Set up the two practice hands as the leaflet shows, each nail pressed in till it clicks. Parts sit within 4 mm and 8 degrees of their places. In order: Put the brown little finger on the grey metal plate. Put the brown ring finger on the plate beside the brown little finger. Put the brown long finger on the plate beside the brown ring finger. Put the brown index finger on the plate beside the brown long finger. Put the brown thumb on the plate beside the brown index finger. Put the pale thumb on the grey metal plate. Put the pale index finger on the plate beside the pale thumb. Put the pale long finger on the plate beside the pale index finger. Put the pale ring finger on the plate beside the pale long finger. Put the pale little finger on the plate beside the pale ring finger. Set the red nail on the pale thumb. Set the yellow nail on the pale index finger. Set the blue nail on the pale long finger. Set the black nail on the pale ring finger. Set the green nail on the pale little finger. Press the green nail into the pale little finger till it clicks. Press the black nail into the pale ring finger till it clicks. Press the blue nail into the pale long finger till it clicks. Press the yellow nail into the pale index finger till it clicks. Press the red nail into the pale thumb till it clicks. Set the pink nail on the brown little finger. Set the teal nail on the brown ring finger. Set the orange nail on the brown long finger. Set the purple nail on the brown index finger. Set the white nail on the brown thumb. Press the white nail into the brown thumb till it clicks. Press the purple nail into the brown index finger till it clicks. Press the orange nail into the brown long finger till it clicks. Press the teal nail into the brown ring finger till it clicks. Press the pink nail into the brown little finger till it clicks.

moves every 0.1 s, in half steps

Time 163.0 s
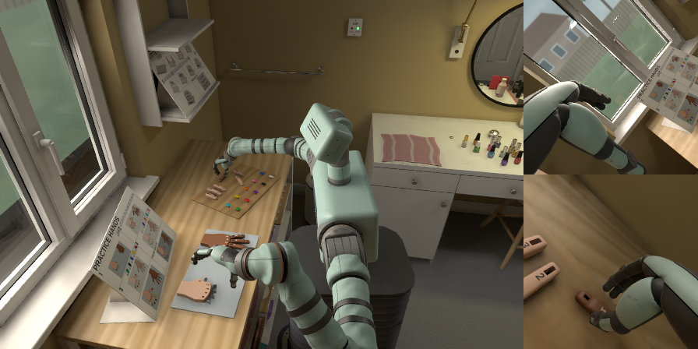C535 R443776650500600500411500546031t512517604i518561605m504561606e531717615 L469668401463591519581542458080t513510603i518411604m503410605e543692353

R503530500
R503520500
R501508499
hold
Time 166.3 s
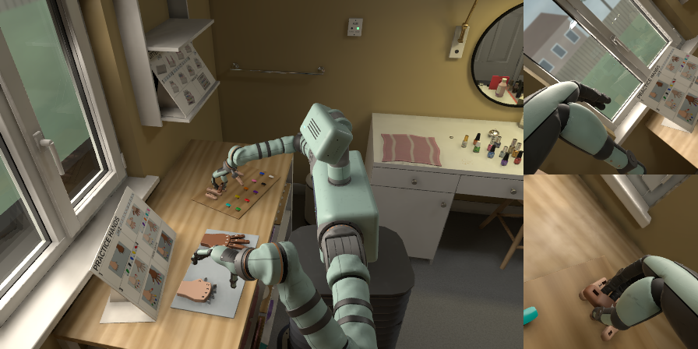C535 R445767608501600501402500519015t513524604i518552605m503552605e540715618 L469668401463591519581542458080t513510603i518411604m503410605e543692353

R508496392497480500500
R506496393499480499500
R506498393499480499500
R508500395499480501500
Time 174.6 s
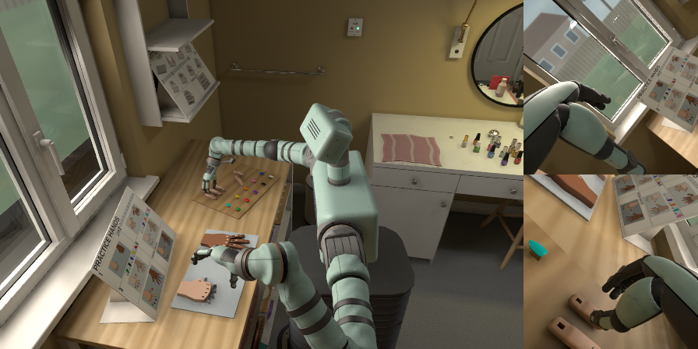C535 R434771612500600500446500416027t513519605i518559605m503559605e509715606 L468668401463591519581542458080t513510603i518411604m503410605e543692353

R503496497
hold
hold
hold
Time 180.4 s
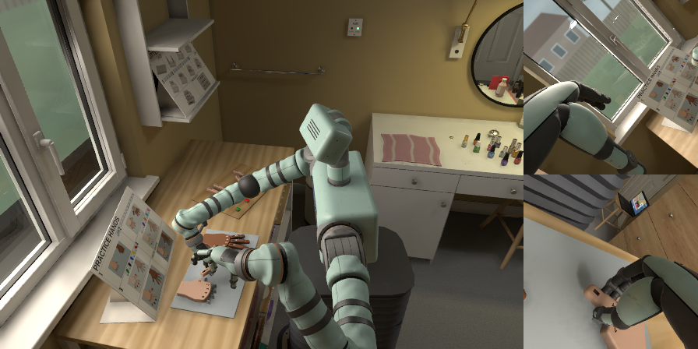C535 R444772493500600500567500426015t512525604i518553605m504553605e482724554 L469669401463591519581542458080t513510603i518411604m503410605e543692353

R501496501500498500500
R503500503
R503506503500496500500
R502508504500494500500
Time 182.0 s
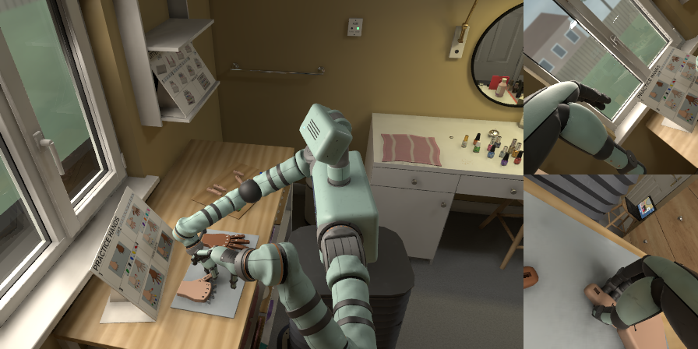C535 R444781494500600500572500430015t514525604i518554605m504553605e484726549 L468669401463591519581542458080t513510603i518411604m503410605e543692353

hold
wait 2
R503496503
hold
R503498503
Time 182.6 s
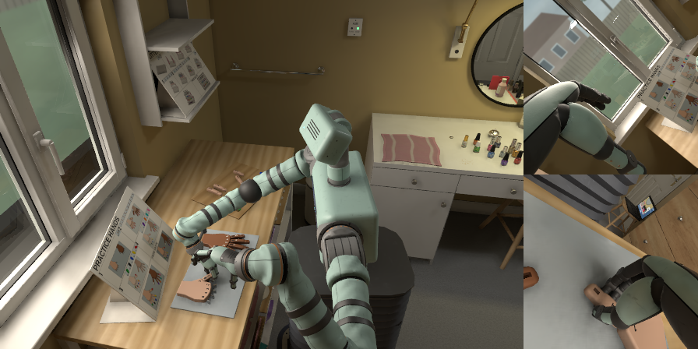C535 R444781494500600500572500430015t514525604i518554605m504553605e484726550 L468669401463591519581542458080t513510603i518411604m503410605e543692353

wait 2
Rt500505499i500497499m500498500
Rt501500500i500499500m500499500
Rt500499500i500501500m500501500
Rt500499500i500502500m500502500
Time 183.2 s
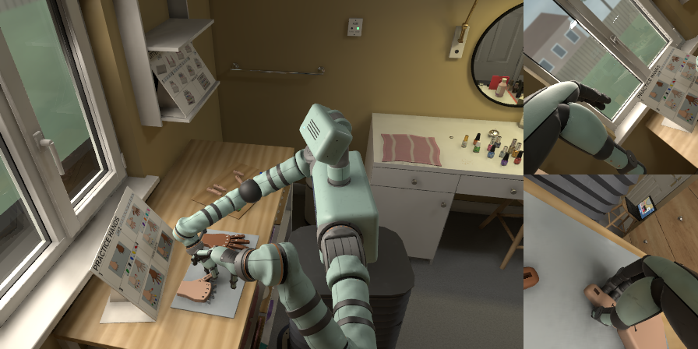C535 R444781494500600500572500430018t514524604i518554605m504554606e484726550 L469669401463591519581542458080t513510603i518411604m503410605e543692353

Rt500498500i500503500m500503500
Rt500497500i500503500m500503500
Rt500497500i500504500m500504500
Ri500504500
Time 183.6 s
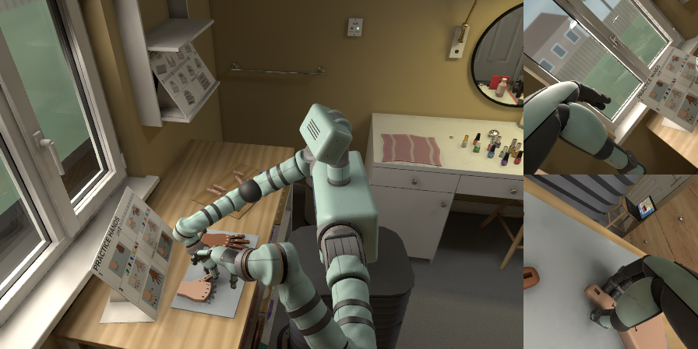C535 R444781494500600500572500430024t513521604i518558605m504558605e484726550 L468669401463591519581542458080t513510603i518411604m503410605e543692353

hold
Ri500502500
hold
hold
Ri500499500
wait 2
R501482501i500499500
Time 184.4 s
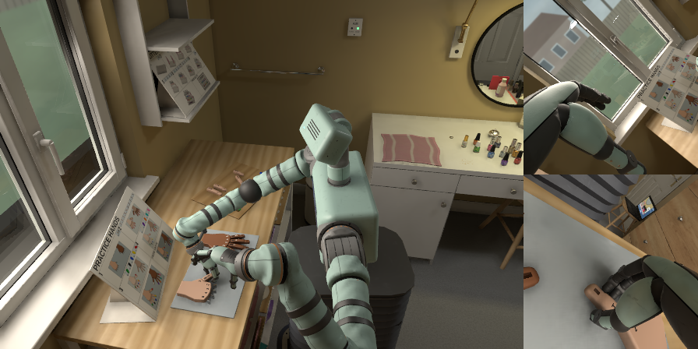C535 R444780494500600500572500430026t513520604i518559605m504559605e484726550 L468669401463591519581542458080t513510603i518411604m503410605e543692353

R503466503500502500500
R506462505500510500500
R510462509500520500500
R522466514500528500500t499499500
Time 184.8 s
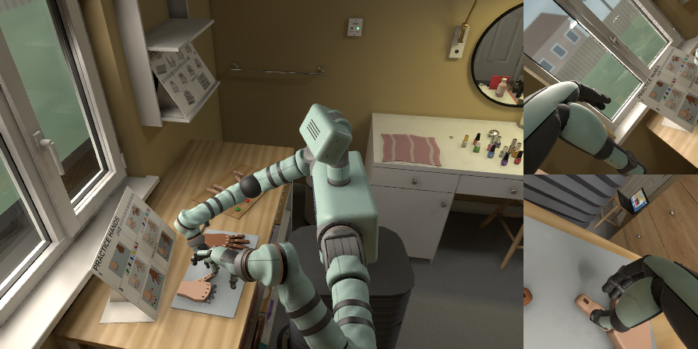C535 R446772495499600500564501423026t513520604i518559605m504559605e484725556 L468669400463591519581542458080t513510603i518411604m503410605e543692353

R531474519499532499500
R535482523499534499500
R538486523499536499500
R540488524499536499500
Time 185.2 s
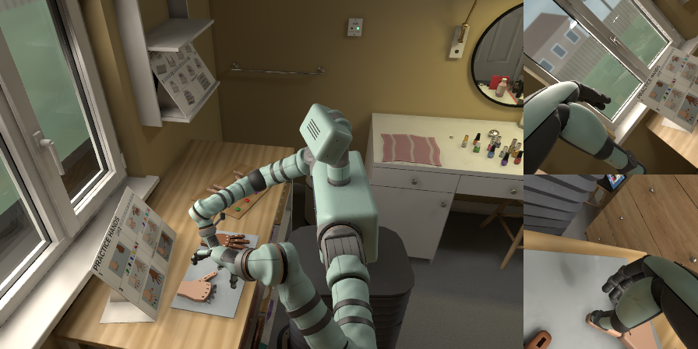C535 R454769500499600500541500409027t513520604i518559605m504559605e490729571 L469669401463591519581542458080t513510603i518411604m503410605e543692353

R538490526500536497500
R538492526500536497500
R537492527500536500500
R534492530500536500500e547514547
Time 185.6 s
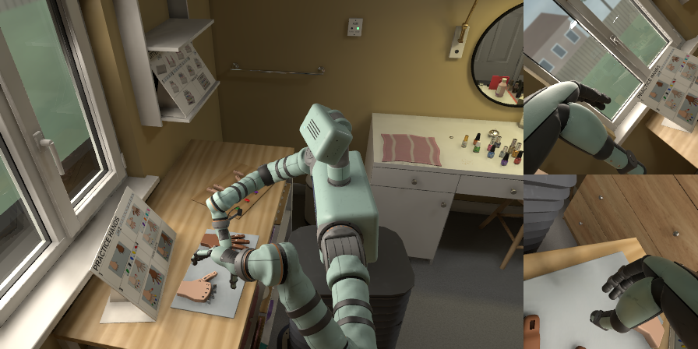C535 R462767506500600501513501401027t513520604i518559605m504559605e499732584 L468669401463591519581542458080t513510603i518411604m503410605e543692353

R533494532499536499500
R532494533499536499500
R530494535500536500500
R528494538500536500500
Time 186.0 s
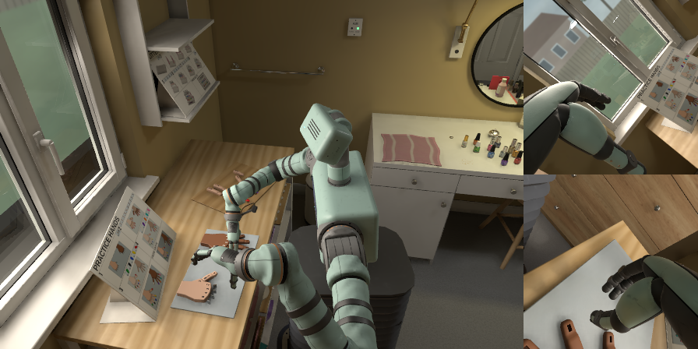C535 R468766513500600500484500401027t513520604i518559605m504559605e510733594 L469669401463591519581542458080t513510603i518411604m503410605e543692353

R527494539500536500500
R522496541500536500500
R520496541500536500500e550502528
R515496543500536500500e550502525
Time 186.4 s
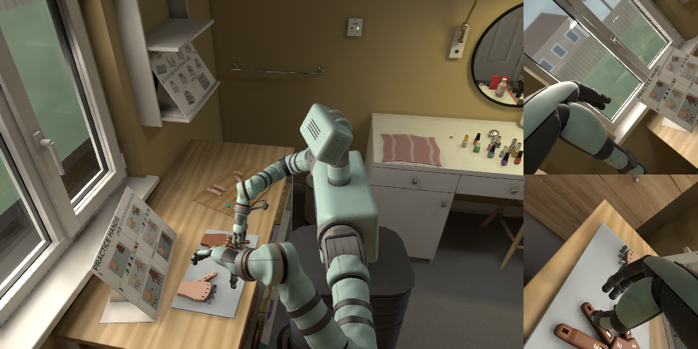C535 R473766522500600500457500410027t513520604i518559605m504559605e522733602 L469669401463591519581542458080t513510603i518411604m503410605e543692353

R514498544501536499500e548496524
R511498545501536499500e547494523
R510496543500536500500
R508498545500536500500
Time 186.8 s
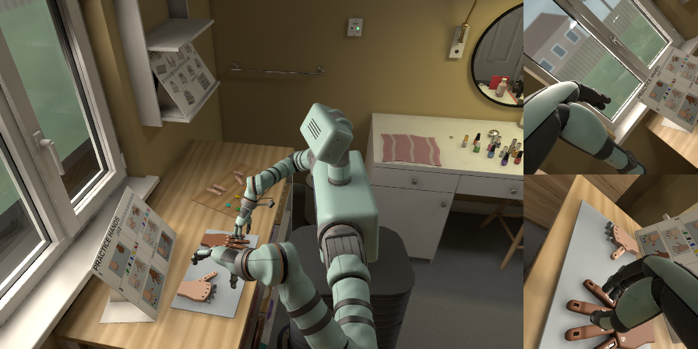C535 R475765532500600500433500425027t513520604i518559605m504559605e532732607 L469669401463591519581542458080t513510603i518411604m503410605e543692353

R504498546500536500500
R503498545500536500500
R501498544501536501500
R500498545501536501500
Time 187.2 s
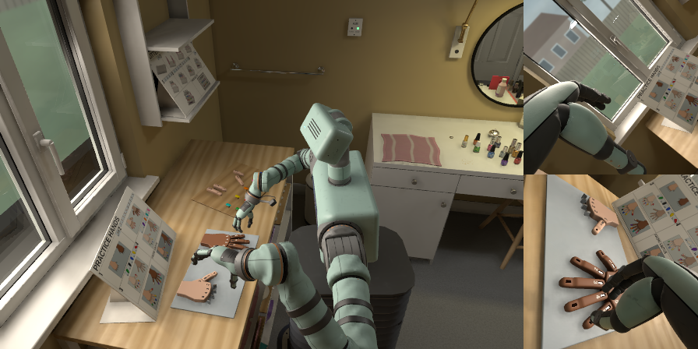C535 R475766542500600500415500447027t513520604i518559605m504559605e541731610 L469668401463591519581542458080t513510603i518411604m503410605e543692353

R497498546500536500500
R496500544500536500500
R496500544503536500500e524510497
R496498544503536500500
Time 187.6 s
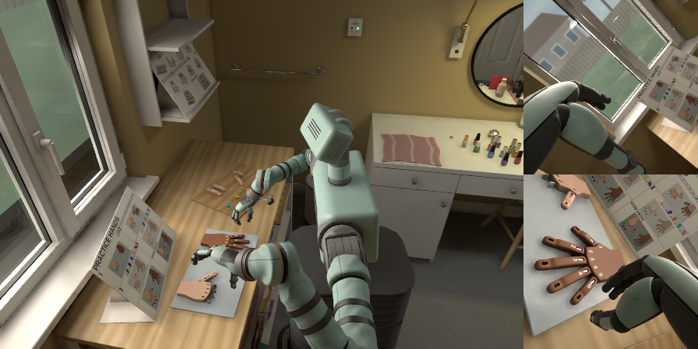C535 R474766552501600500404500473027t513520604i518559605m504559605e547731611 L469669401463591519581542458080t513510603i518411604m503410605e543692353

R493498544501538501500
R491500543500538500500
R491500543500536500500
R488500543501536501500
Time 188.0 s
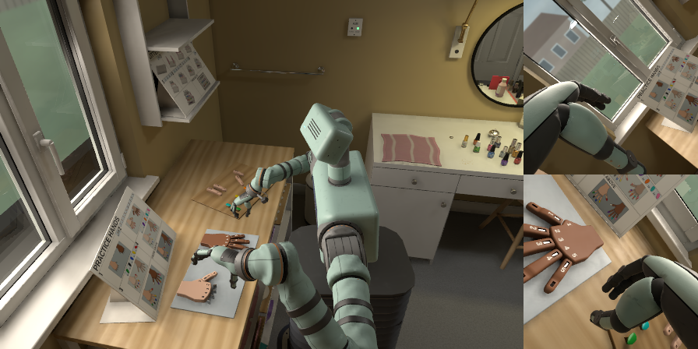C535 R471766562500600499400500501027t513520604i518559605m504559605e551732610 L468669401463591519581542458080t513510603i518411604m503410605e543692353

R488500543501536501500
R490500542500536500500
R488500543500536500500
R488500543503536500500
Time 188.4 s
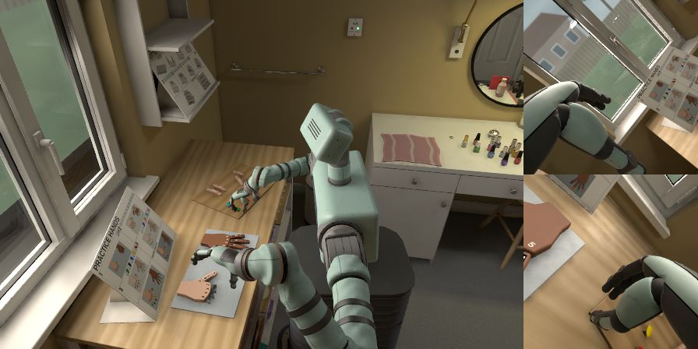C535 R468767571500600499404501529027t513520604i518559605m504559605e551735608 L468669401463591519581542458080t513510603i518411604m503410605e543692353

R487498542503536500500
R485498541501536501500
R485500541501538501500
R484500542500538500500
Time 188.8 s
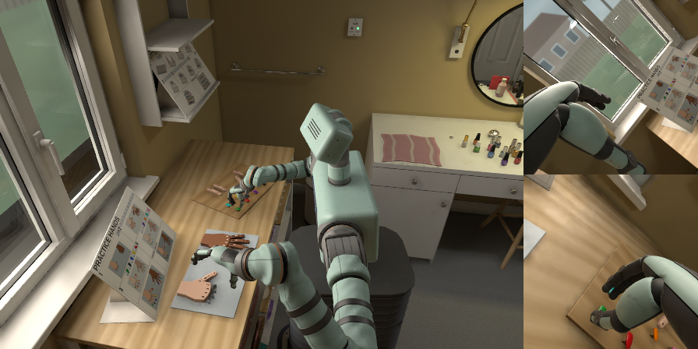C535 R465767581500600499417500556027t513520604i518559605m504559605e548738605 L469668401463591519581542458080t513510603i518411604m503410605e543692353

R484500542500536500500
R484500542503536500500
R483500541501536501500
R484500539500536500500
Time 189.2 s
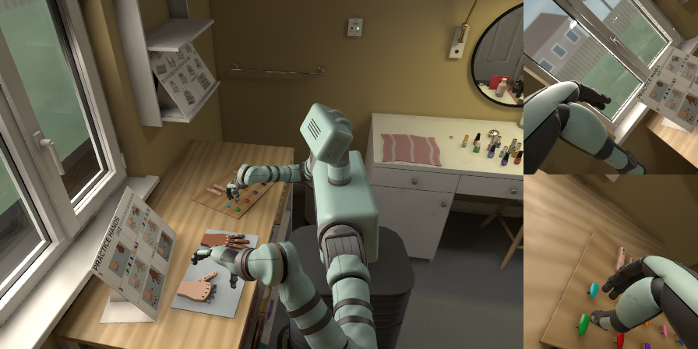C535 R461768590500600499436501577027t513520604i518559605m504559605e544742601 L469668401463591519581542458080t513510603i518411604m503410605e543692353

R484500539500536500500
R484500539501536501500
R483500541503536500500
R483500541503536500500
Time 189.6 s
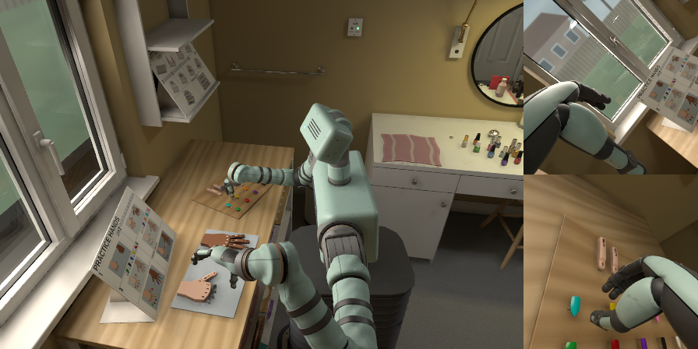C535 R456769599500600500460501592027t513520604i518559605m504559605e537745596 L469668401463591519581542458080t513510603i518411604m503410605e543692353

R481500539501536501500e462504482
R481500539500536500500e461502484
R483500541500536500500e459500480
R483500541501538501500e459498480
